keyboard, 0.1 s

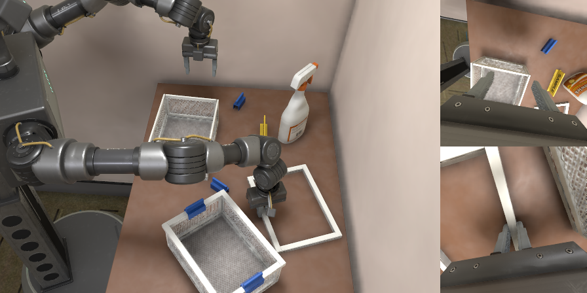R 150 1151 708, 0 100 0, -96 0 -27, 15. L -54 941 1137, 1 100 0, 99 -1 -14, 80. Base. Camera 1166, 1 76 65, 100 -1 0

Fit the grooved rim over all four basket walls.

R> a1 r10 w1 x5
